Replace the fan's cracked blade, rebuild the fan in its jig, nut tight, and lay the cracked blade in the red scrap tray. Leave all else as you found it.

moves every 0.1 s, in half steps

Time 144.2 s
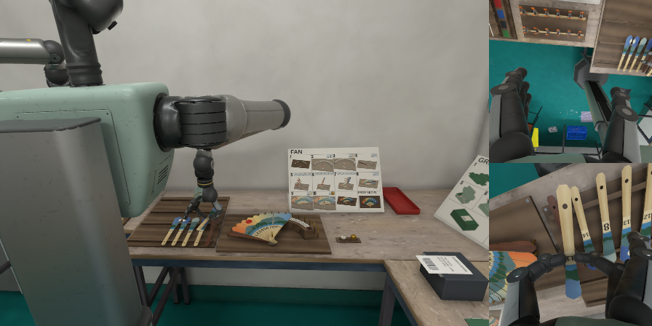C520 R451641482496600501405496531009t500485629i523589639m500512631r477594636e523538468 L335554498500600499599500489126t500576645i523426647m500426647r477426647e291479439

R381498510500484500500
R383498509501484499500e382508551
R380498512501484499500e379504543
R383498512500484500500e380506532
R384504510501484501500e385510520
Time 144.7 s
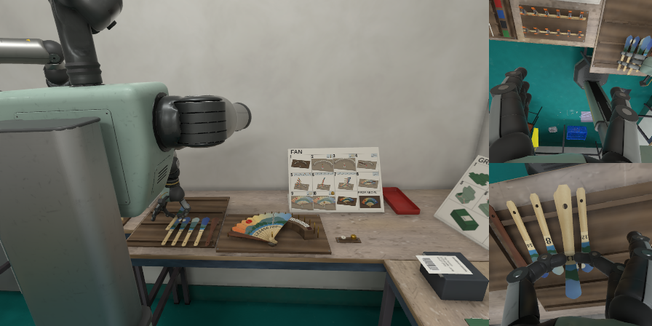C520 R419641486497600500401497517009t500485629i523589639m500512631r477594636e492540481 L335555498500600499599500489126t500576645i523426647m500426647r477426647e291479439

R391514509501484501500
R421536505501488501500
R458558502501494501500
R484562501
R499552501501498501500
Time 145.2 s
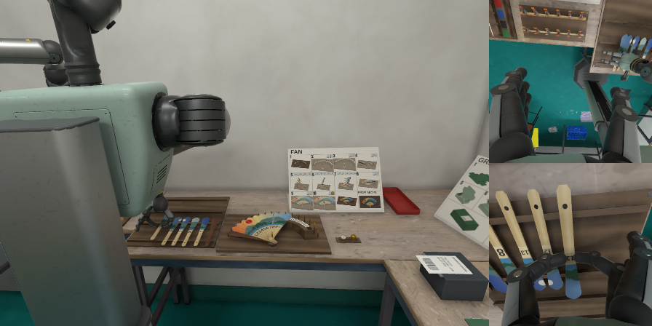C520 R403653487497600500401497510009t500485629i523589639m500512631r477594636e472548481 L335554498500600500599500489126t500576645i523426647m500426647r477426647e291478439

R504530499
hold
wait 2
R501498499
hold
hold
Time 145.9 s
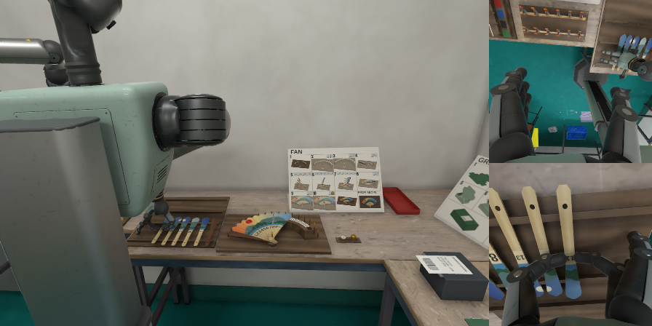C520 R403656487497600501400497509009t500485629i523589639m500512631r477594636e472550481 L335554498500600499599500489126t500576645i523426647m500426647r477426647e291478439

R504498496
hold
hold
hold
R501500499
R500506497m500495497
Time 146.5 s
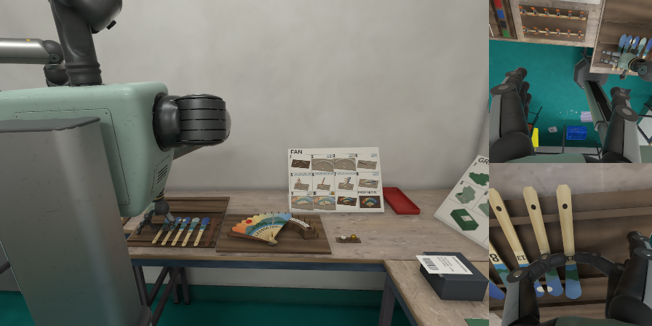C520 R404656487497600501400497509009t500485629i523589639m500512631r477594636e472550481 L335554498500600499599500489126t500576645i523426647m500426647r477426647e291478439

R500508497
R500508497
R501508496
R503508497
R503498497
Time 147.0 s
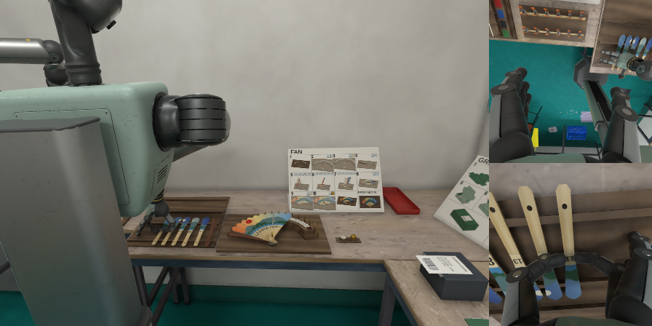C520 R403657487497600501400497509009t500485628i523589639m500512630r477594636e472552480 L335554498500600500599500489126t500576645i523426647m500426647r477426647e291478439

hold
hold
hold
hold
hold
Rt500501500m500497499
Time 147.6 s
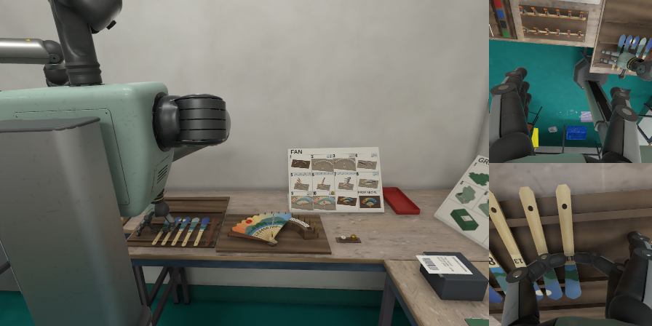C520 R403657487497600500400497509009t500485629i523589639m500511630r477594636e472552480 L335554498500600499599500489126t500576645i523426647m500426647r477426647e291478439

Rt500501500m500499500
Rt500499500m500501500
hold
Rt500498500m500502500
Rt500498500i500502499m500503500r500501499
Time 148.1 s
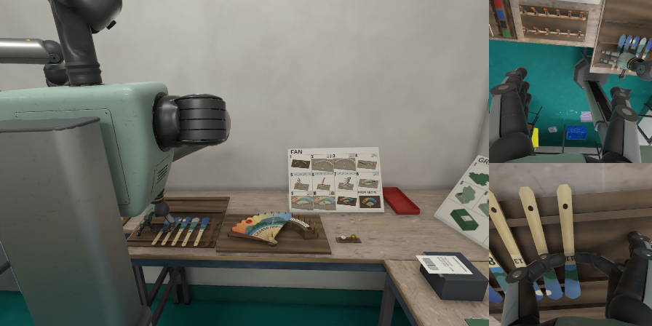C520 R403657487497600500400497509011t500484629i523589639m500512630r477594636e472552480 L335554498500600499599500489126t500576645i523426647m500426647r477426647e291478439

Rt500497500i500508495m500505500r500504496
Ri500509494r500505496
Ri500509493r500508493
Ri500507495r500507494
Ri500505496r500504497
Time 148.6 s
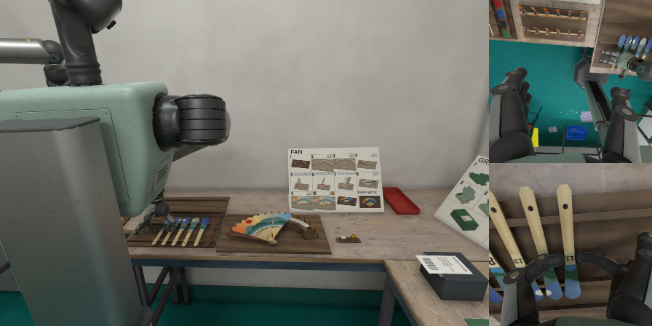C520 R403657487497600501400497509018t500481629i523600632m500517630r477598633e472552480 L335554498500600499599500489126t500576645i523426647m500426647r477426647e291478439

Rr500504496
Rr500504496
hold
hold
R503476497
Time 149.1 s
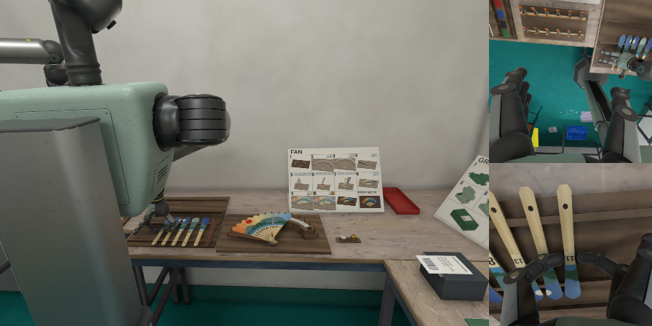C520 R403657487497600501400497509019t500481629i523602630m500517630r477602629e472552480 L335554498500600499599500489126t500576645i523426647m500426647r477426647e291478439

R503450497
R510428496500502500500
R526420495499504499500
R567442493500508500500
R603472491500510500500e599476495
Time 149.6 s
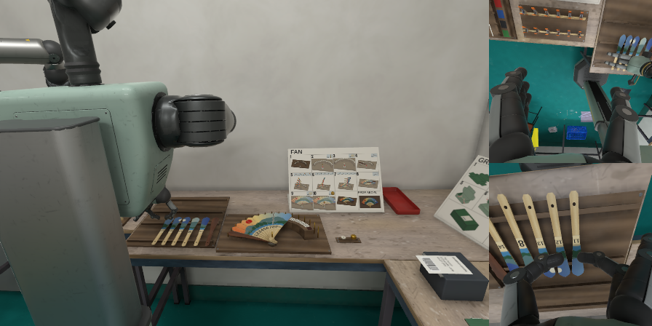C520 R410641486497600501401497512019t500481629i523602630m500517630r477603629e481543482 L335554498500600500599500489126t500576645i523426647m500426647r477426647e291478439

R623492488500512500500e609466488
R627498487499512501500e606462480
R626498485499512501500e613474467
R623498485499512501500e614486456
R626500485500512500500
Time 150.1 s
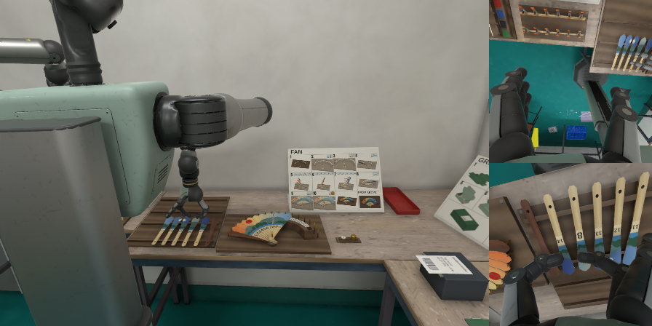C520 R443640483496600501403496523019t500481629i523602630m500517630r477603629e512536474 L335554498500600499599500489126t500576645i523426647m500426647r477426647e291479439

R626500488500512500500
R626500488500512500500
R625500487500512500500
R625498487500512500500
R625498487500512500500
